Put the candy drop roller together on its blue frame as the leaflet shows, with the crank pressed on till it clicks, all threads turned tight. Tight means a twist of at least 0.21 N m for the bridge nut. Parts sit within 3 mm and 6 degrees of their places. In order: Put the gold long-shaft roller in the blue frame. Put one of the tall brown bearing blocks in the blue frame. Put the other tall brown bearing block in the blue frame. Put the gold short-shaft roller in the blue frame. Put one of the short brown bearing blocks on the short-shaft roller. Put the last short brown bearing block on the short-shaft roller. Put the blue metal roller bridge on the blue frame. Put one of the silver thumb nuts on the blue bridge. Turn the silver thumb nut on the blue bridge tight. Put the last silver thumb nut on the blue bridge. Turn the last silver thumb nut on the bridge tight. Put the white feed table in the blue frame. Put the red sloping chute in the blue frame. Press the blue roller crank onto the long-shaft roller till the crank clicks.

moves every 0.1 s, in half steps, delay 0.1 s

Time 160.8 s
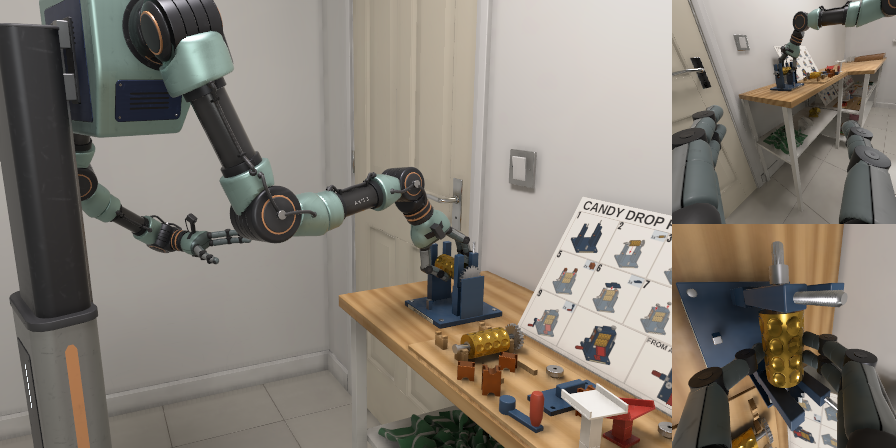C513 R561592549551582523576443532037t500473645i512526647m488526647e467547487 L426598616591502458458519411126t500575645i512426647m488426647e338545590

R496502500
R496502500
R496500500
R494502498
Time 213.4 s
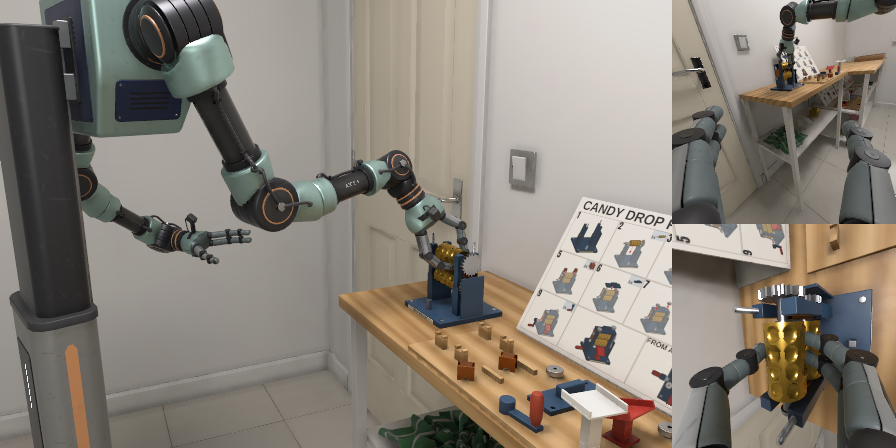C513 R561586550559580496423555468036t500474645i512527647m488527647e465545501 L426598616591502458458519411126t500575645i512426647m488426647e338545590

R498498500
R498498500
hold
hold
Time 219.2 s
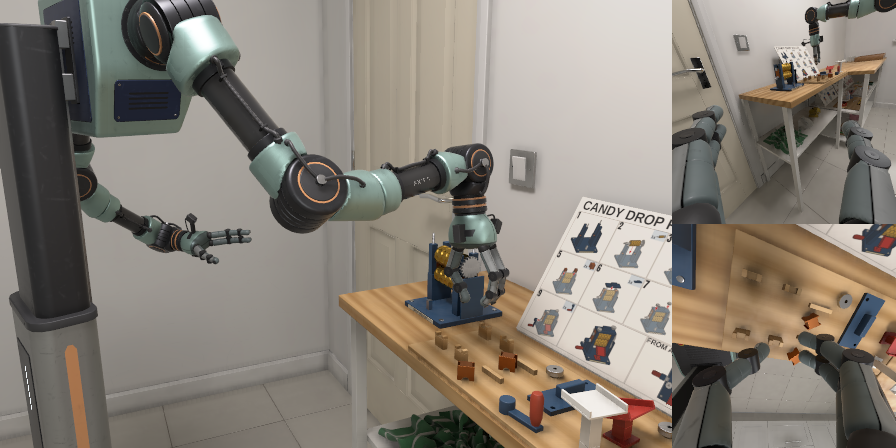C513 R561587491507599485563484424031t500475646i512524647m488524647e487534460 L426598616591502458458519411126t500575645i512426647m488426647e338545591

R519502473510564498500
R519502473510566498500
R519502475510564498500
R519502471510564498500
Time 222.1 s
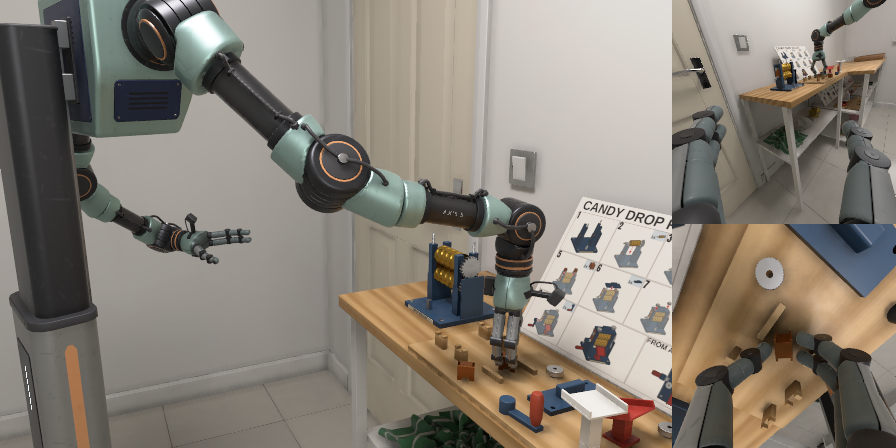C513 R572608478500600501452501412027t500478646i512521647m488521647e496527463 L426598616591502458458519411126t500575645i512426647m488426647e338545591

Rt500504499i500497499m500497499
Rt500513494i500490496m500489496
Rt500520490i500484493m500483493
Ri500485494
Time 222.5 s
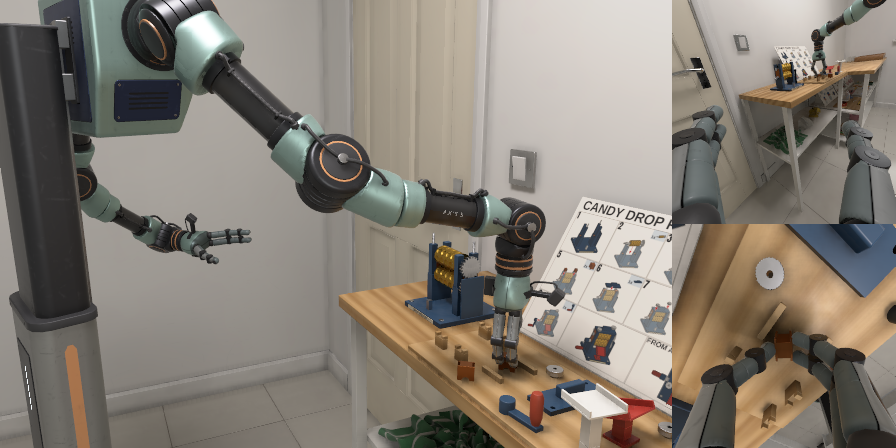C513 R572608478500600501452501412016t500483645i512516647m488516647e496527463 L426598616591502458458519411126t500575645i512426647m488426647e338545591

Rt500518492
Ri500485494
hold
R498490500
R498472498
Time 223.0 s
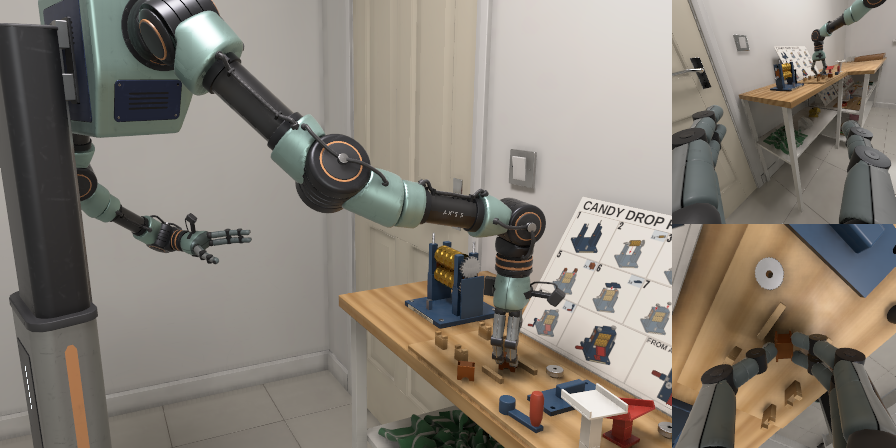C513 R572609478500600501452501412014t500484645i512516646m488515646e496527463 L426598616591502458458519411126t500575645i512426647m488426647e338545591

R498450500500498500500
R496430508502496500500
R491428528500492500500
R488438559500482500500
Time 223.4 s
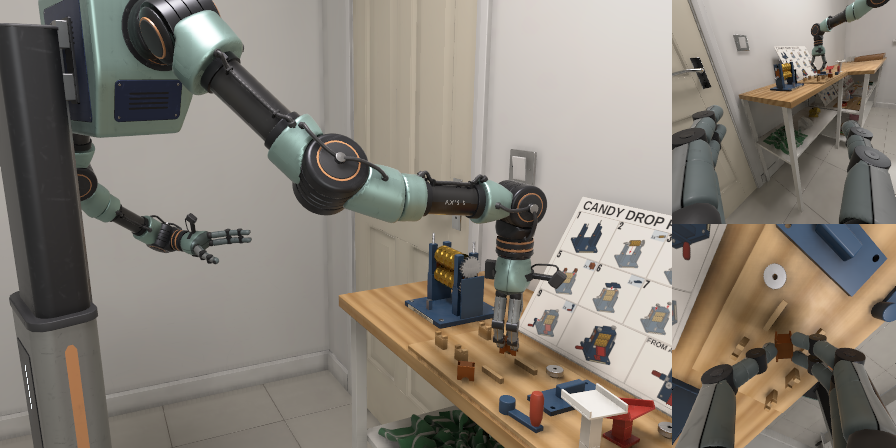C513 R572599479500600501454501411014t500484645i512516646m488515646e495527458 L426598616591502458458519411126t500575645i512426647m488426647e338545591

R483448585500474500500
R482452595498472500500
R482452597498470502500
R482454595500470502500
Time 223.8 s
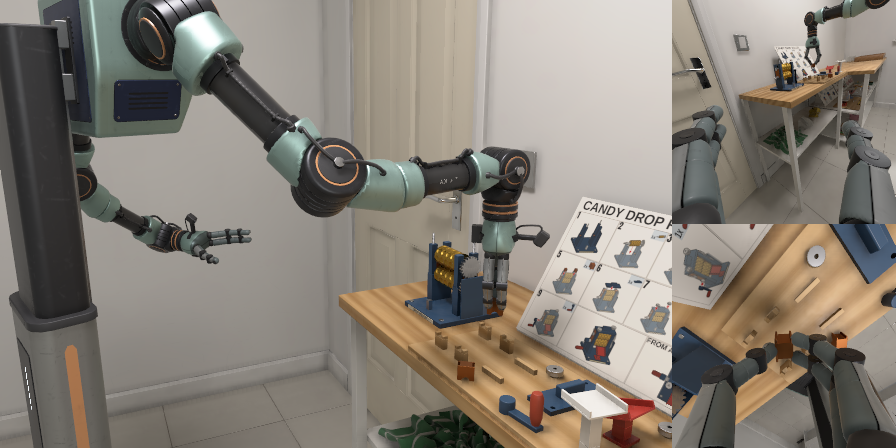C513 R569587495501600500470500405014t500484645i512516646m488515646e495529463 L426598616591502458458519411126t500575645i512426647m488426647e338545591

R480452597500470500500
R482454591498472500500
R482452595498472500500
R482454597498470500500
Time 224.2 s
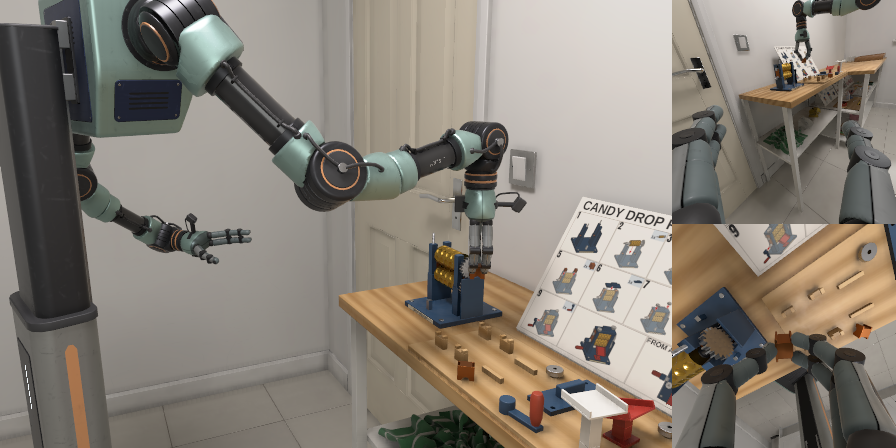C513 R565578516500600499491499400014t500484645i512516646m488515646e495530478 L426598616591502458458519411126t500575645i512426647m488426647e338545591

R482454597500470500500
R482456593500472500500
R480454593500470500500
R480454593498470500500
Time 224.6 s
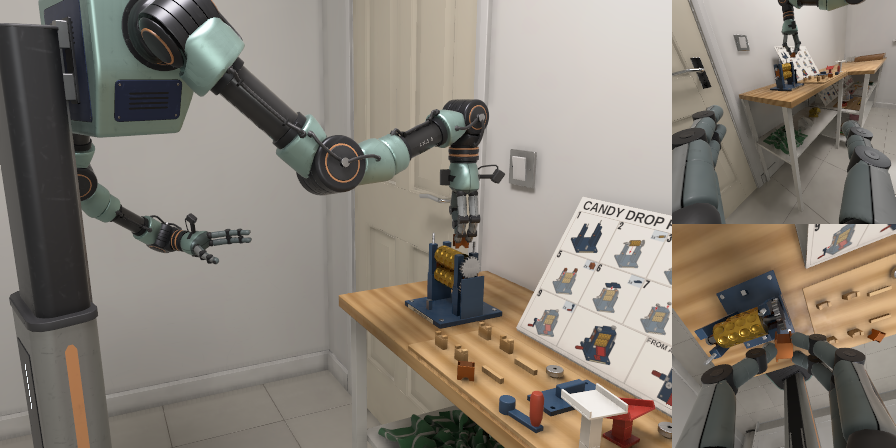C513 R561568537500600499514498401014t500484645i512516646m488515646e495528496 L426598616591502458458519411126t500575645i512426647m488426647e338545590

R482460591498472498500
R484476587500474498500
R487502569500478500500
R491536534
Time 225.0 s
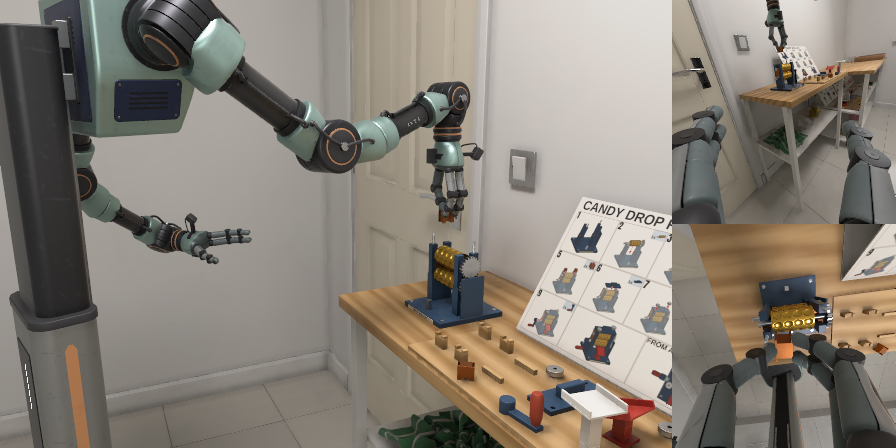C513 R557561557501600497535497406014t500484645i512516646m488515646e494521513 L426598616591502458458519411126t500575645i512426647m488426647e338545590

R496556510
R498554496
R500534496
hold
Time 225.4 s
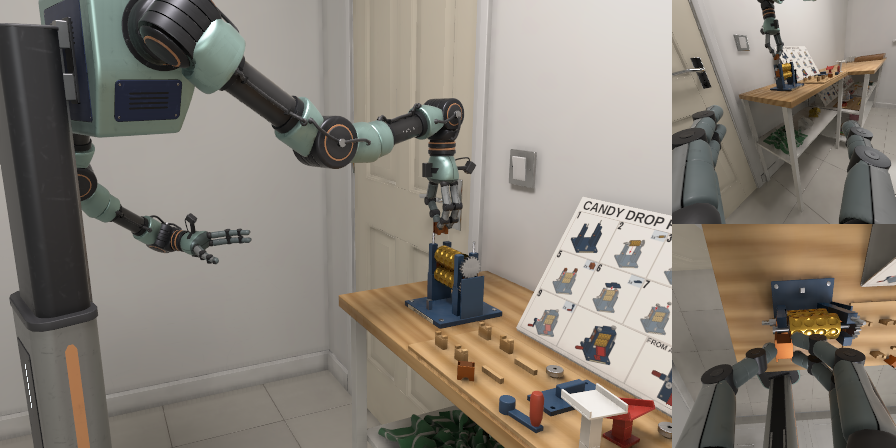C513 R556570562501600497539497408014t500484645i512516646m488515646e492520516 L426598616591502458458519411126t500575645i512426647m488426647e338545590

R498500498
hold
hold
hold
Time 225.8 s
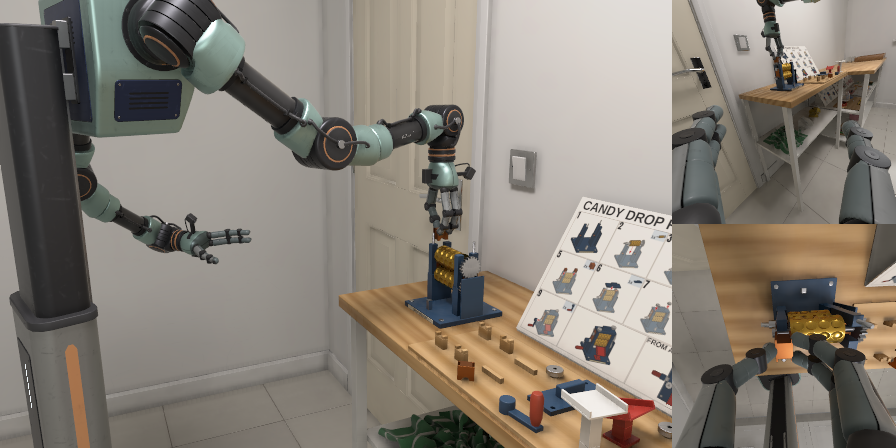C513 R556572562501600497539497408014t500484645i512516646m488515646e492520516 L426598616591502458458519411126t500575645i512426647m488426647e338545590

hold
R500500496
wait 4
R498498498
R498500498498498500500t500517493m500483493
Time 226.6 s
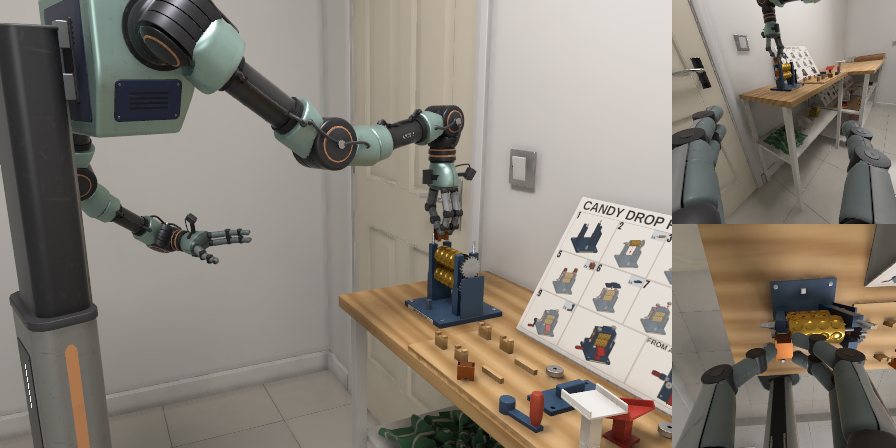C513 R556573562501600497539497408014t500484645i512516646m488515646e492520515 L426598616591502458458519411126t500575645i512426647m488426647e338545590

R498504498
R498506498500500500500
R498508498m500484493
R498508498t500517493i500487495
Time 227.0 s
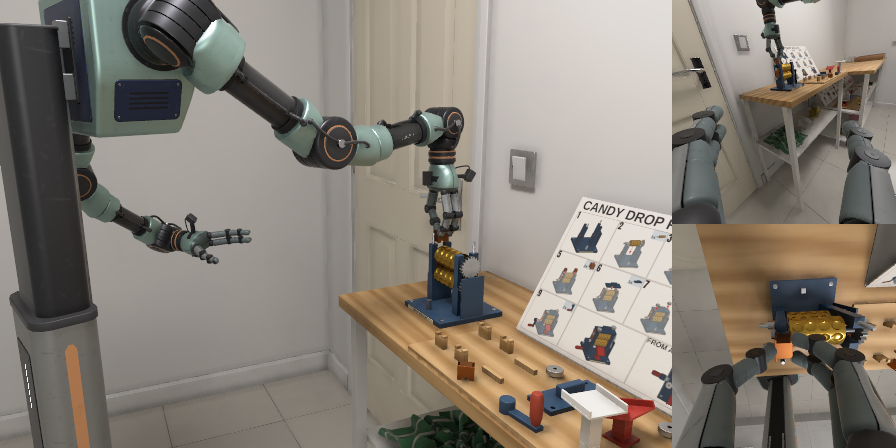C513 R556574562501600496540496408014t500484645i512515646m488515646e492520516 L426598616591502458458519411126t500575645i512426647m488426647e338545590

R498508498
R498510496m500485494
R498510496
R498508496
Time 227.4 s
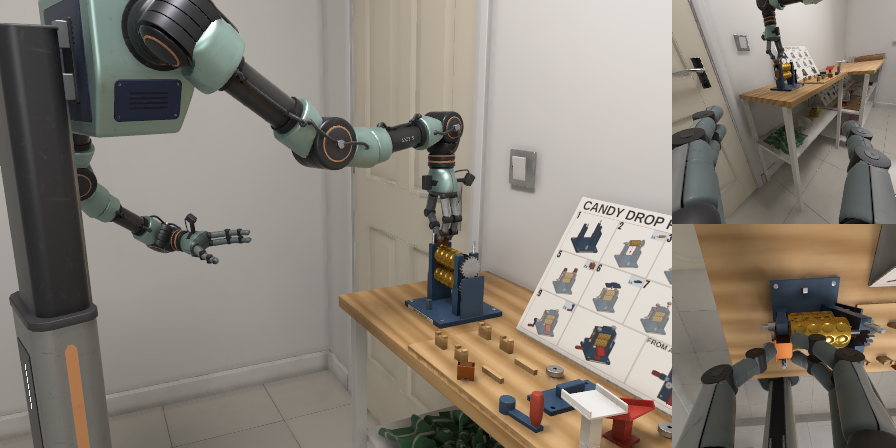C513 R556576562501600497540497408014t500484645i512515646m488515646e492520516 L426598616591502458458519411126t500575645i512426647m488426647e338545590

R500508496
R500508496
R498508496
R498506496t500516493i500488495
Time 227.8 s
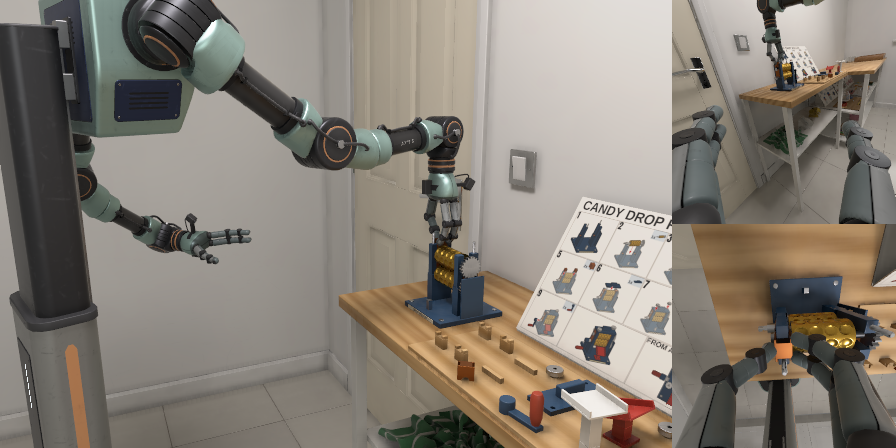C513 R556579562501600497540497408014t500484645i512515646m488515646e492520516 L426598616591502458458519411126t500575645i512426647m488426647e338545590

hold
hold
hold
R500498498
hold
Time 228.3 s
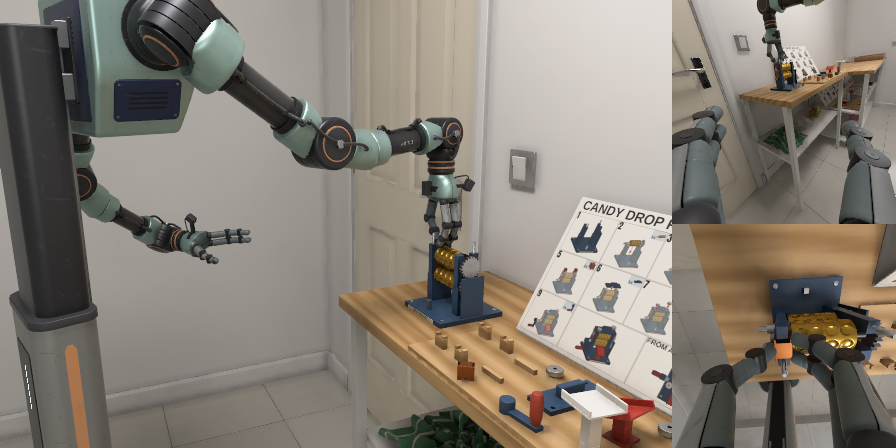C513 R556579562501600497540496408014t500484645i512515646m488515646e492520516 L426598616591502458458519411126t500575645i512426647m488426647e338545591

hold
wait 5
Rt500513495i500490497m500488495
Rt500505498i500496499m500495498
Rt500499500i500501500m500501500
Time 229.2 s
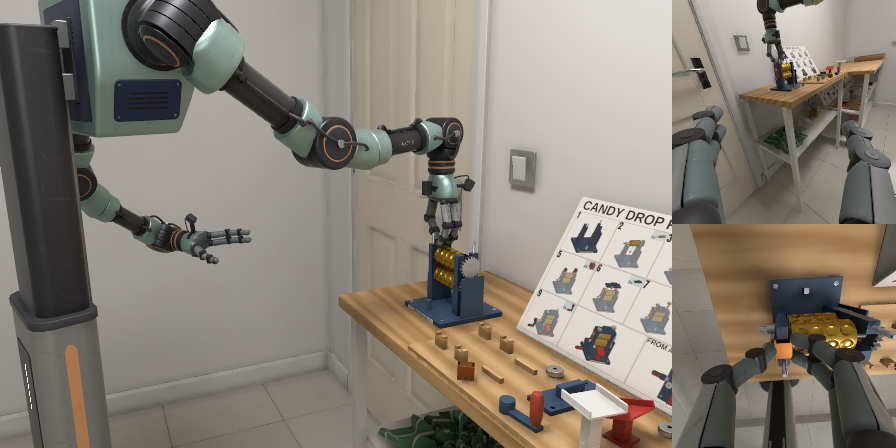C513 R556579562501600497540496408014t500484645i512515646m488515646e492520516 L426598616591502458458519411126t500575645i512426647m488426647e338545590

Rt500498500i500502500m500502500
Rt500497500i500503500m500504500
Ri500503500
Ri500503500m500503500
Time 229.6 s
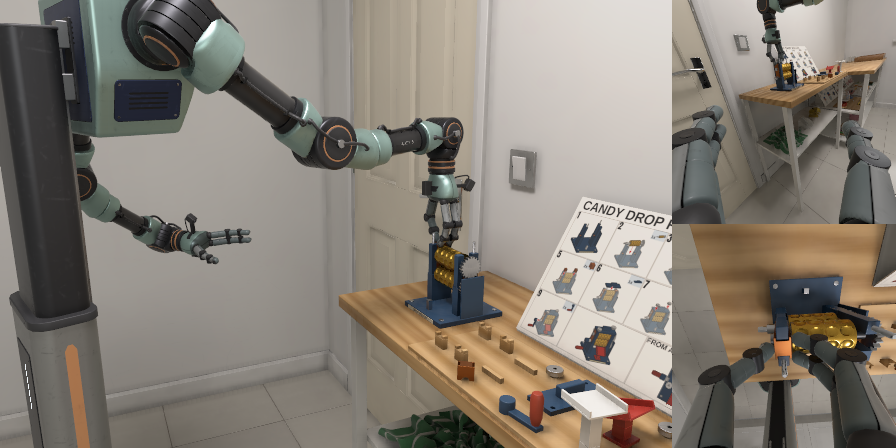C513 R556579562501600497540496408019t500481645i512517646m488516646e492520516 L426598616591502458458519411126t500575645i512426647m488426647e338545590

Rm500503501
R498496498i500501500
R498488496
R498478496m500502500
R498480496t500499500i500501500
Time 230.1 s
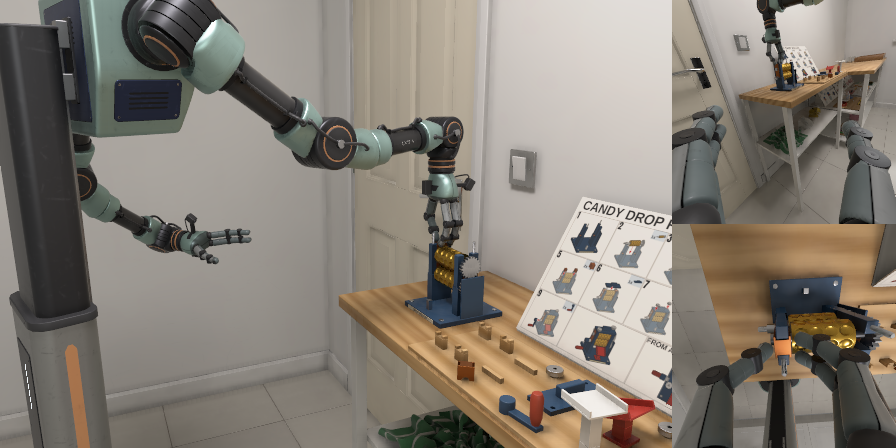C513 R556579562501600497540496408023t500479645i512520646m488520647e492520516 L426598616591502458458519411126t500575645i512426647m488426647e338545590

hold
hold
Rt500503500i500497500m500497500
Rt500505500i500496500m500495500
Ri500496500
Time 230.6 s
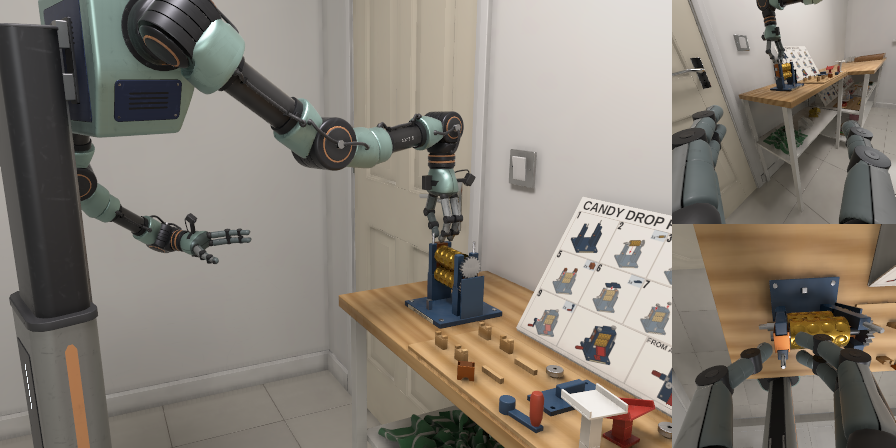C513 R556576562501600497540496408024t500479645i512520646m488521647e492520516 L426598616591502458458519411126t500575645i512426647m488426647e338545590

Rt500502500i500499500m500498500
Rt500506498i500496499m500496499
Rt500502500i500498500m500498500
Rt500504499i500497499m500496499
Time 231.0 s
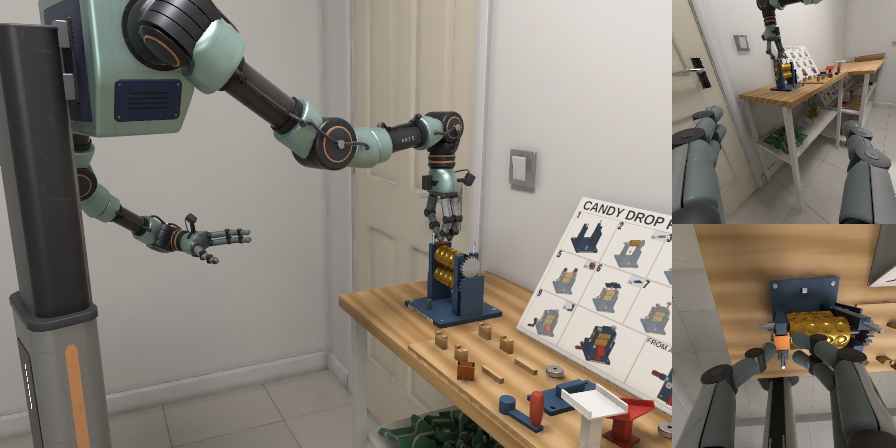C513 R556576562501600497540496408016t500484645i512516646m488516646e492520516 L426598616591502458458519411126t500575645i512426647m488426647e338545590

Rt500499501i500499501m500499501
R498500498t500503499i500497499m500497499
R498510498t500498501i500500501m500501501
R498520498
R498516498
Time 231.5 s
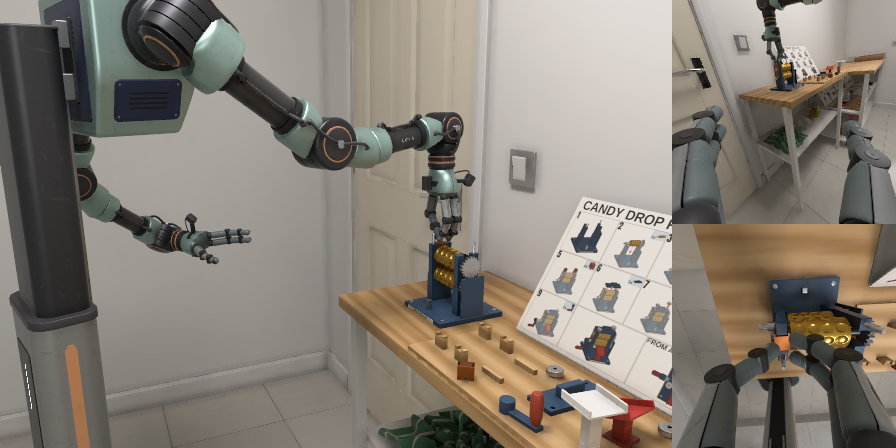C513 R556577562501600497540496408009t500487645i512513646m488513646e492520516 L426598616591502458458519411126t500575645i512426647m488426647e338545590

R498502498
R498488496
R500468494t500494501i500503500m500503500
R499450480502502500500t500488501i500510500m500510500
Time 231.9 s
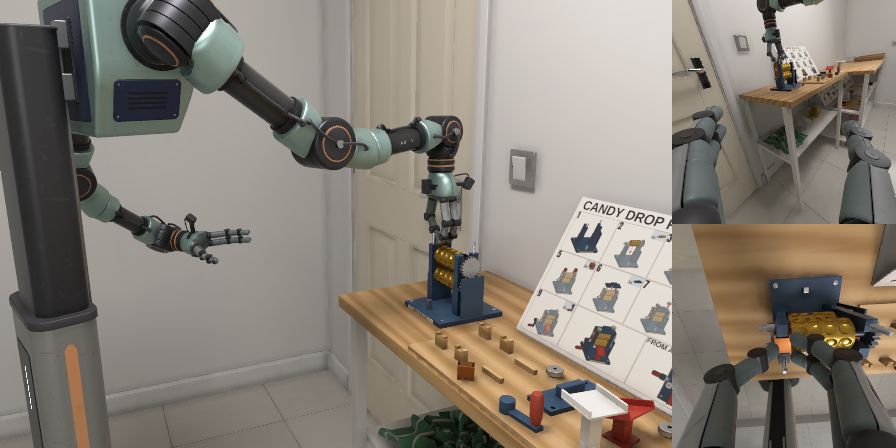C513 R556578562501600497540497408012t500485645i512514647m488514647e492520516 L426598616591502458458519411126t500575645i512426647m488426647e338545591

R496444462502506500500t500490500
R493464434500514500500t500494500i500507500
R492490408500518500500
R494516396500520500500
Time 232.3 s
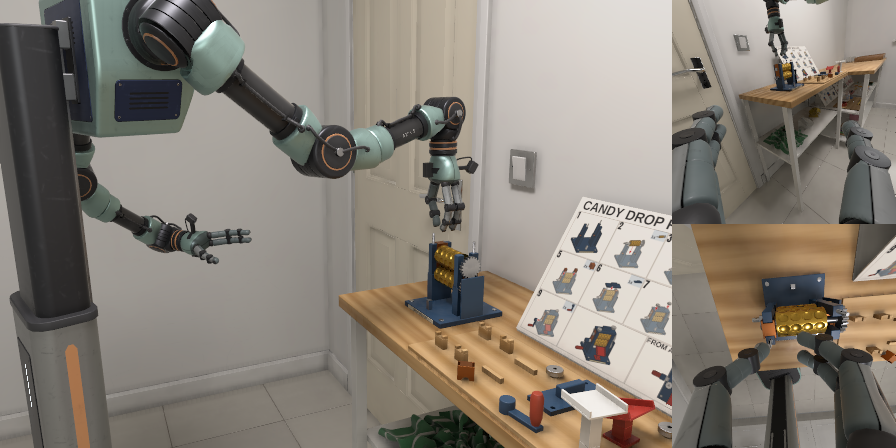C513 R556568554501600497535497406031t500475646i512523647m488523647e491525510 L426598616591502458458519411126t500575645i512426647m488426647e338545590

R496530396502520500500
R496534396502522502500
R494534394500522502500
R494534396500520500500
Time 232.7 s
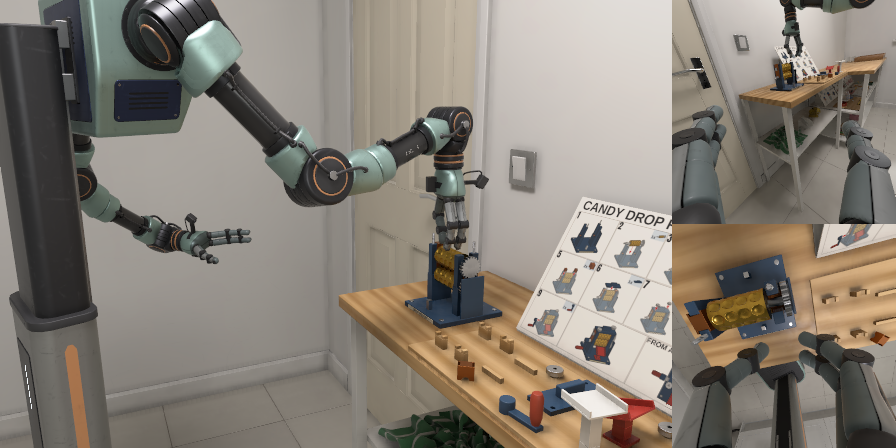C513 R555574532501600498520498402032t500475646i512524647m488524647e490534490 L426598616591502458458519411126t500575645i512426647m488426647e338545591

R494534398502520500500
R494534396502522500500
R494534396502522500500
R494534396500520502500
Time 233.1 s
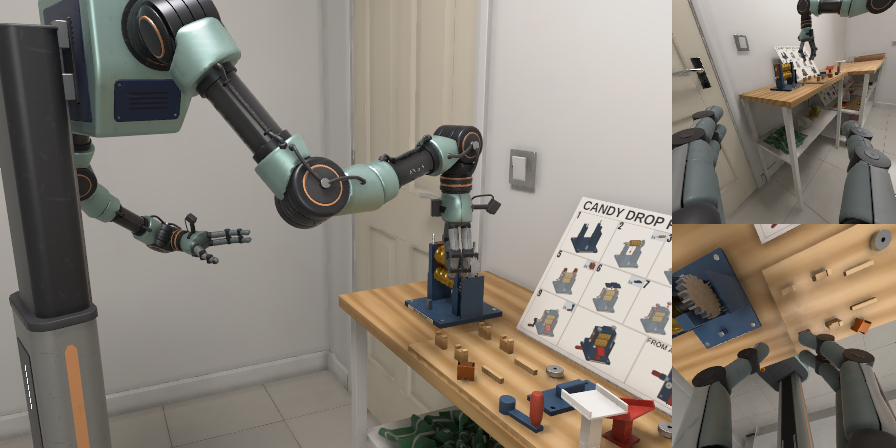C513 R554581510501600499504499400032t500475646i512524647m488524647e488535467 L426598616591502458458519411126t500575645i512426647m488426647e338545591

R494532398500520502500
R492534398502522500500
R492534402502520500500
R493530414502516500500
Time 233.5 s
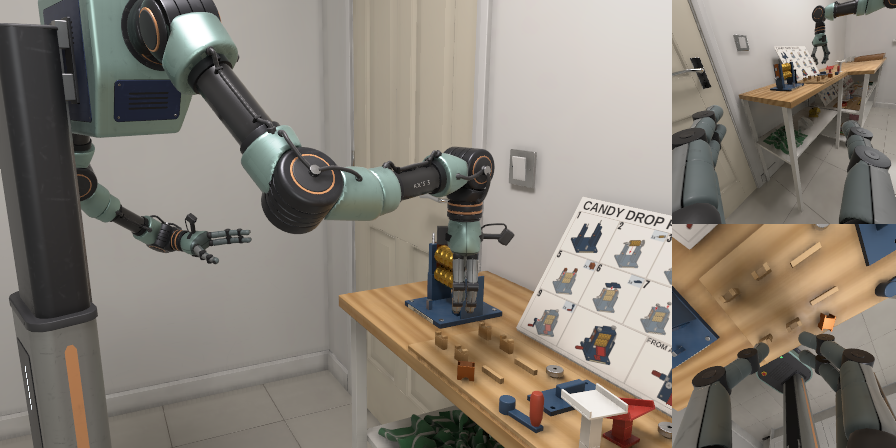C513 R553589488500600500488500401032t500475646i512524647m488524647e485530446 L426598616591502458458519411126t500575645i512426647m488426647e338545591

R495528430500514500500
R496528450500510500500
R497524470500506500500
R497514484
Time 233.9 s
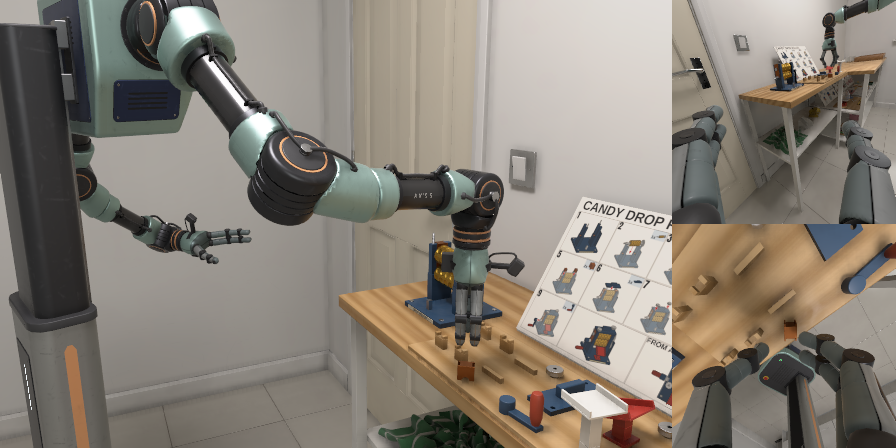C513 R552596472500600500477500403032t500475646i512524647m488524647e483524435 L426598615591502458458519411126t500575645i512426647m488426647e339545591

R498504494500502498500
hold
hold
hold
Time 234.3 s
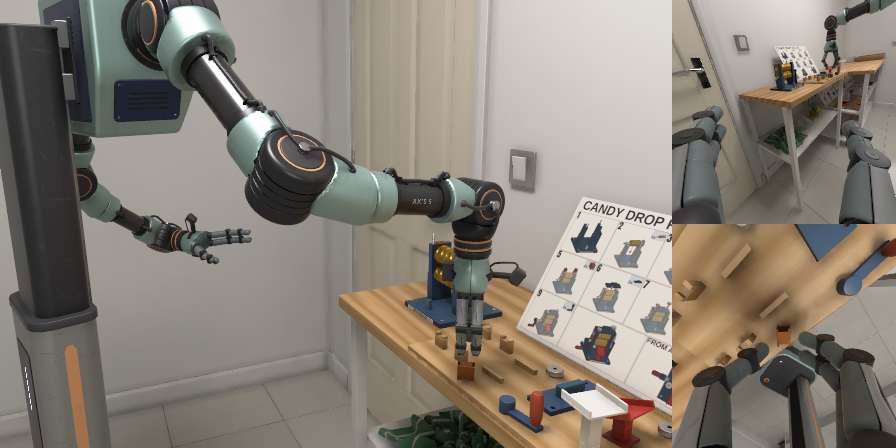C513 R552598470500600500476500403032t500475646i512524647m488524647e483524434 L426598616591502458458519411126t500575645i512426647m488426647e339545591

hold
R498498502
R496498504
hold
hold
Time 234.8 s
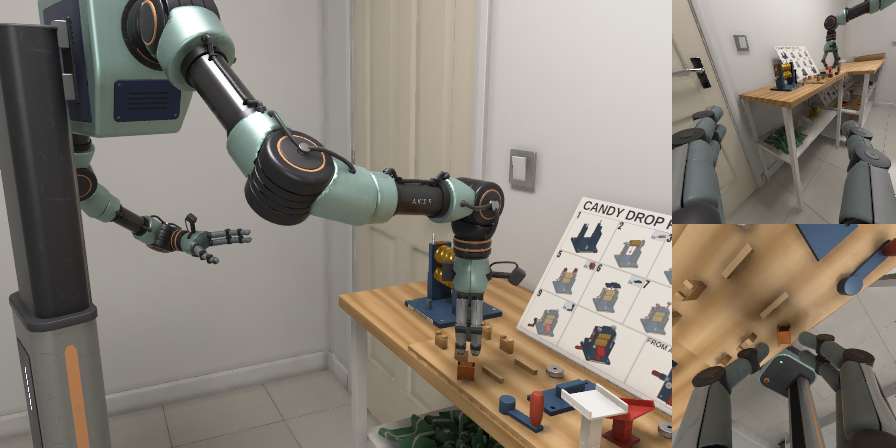C513 R552598471500600500476500403032t500475646i512524647m488524647e483524434 L426598616591502458458519411126t500575645i512426647m488426647e339545591

hold
R498512498
R496526498
R496534500
